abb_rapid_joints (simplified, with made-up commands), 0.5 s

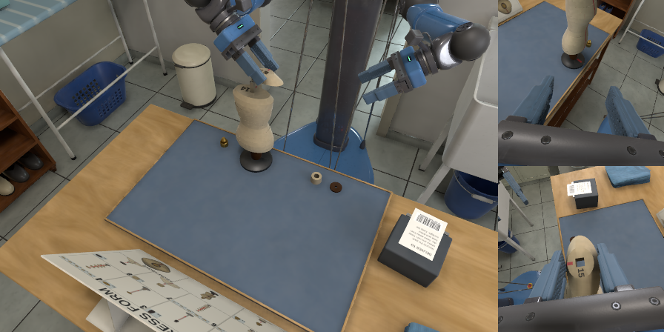R joints -3 24 96 50 -101 116, 578 -19 346, 11 75 -65, 99 -9 6, 43. L joints 27 -7 117 59 -102 106, 431 183 267, 35 -76 -54, -91 -42 0, 70. Torso joints 835. Base. Camera 1154 280 821, -53 -33 -78, -48 88 -5
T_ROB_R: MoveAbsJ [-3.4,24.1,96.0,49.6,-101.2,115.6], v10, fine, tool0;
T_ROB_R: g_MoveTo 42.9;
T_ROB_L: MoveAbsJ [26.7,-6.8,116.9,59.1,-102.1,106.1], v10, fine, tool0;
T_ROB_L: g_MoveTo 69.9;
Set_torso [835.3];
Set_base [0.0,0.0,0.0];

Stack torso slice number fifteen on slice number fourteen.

T_ROB_R: MoveAbsJ [2.6,26.3,89.7,55.6,-107.8,109.4], v100, fine, tool0;
T_ROB_R: g_MoveTo 35.2;
Set_base [0.1,0.0,0.0];
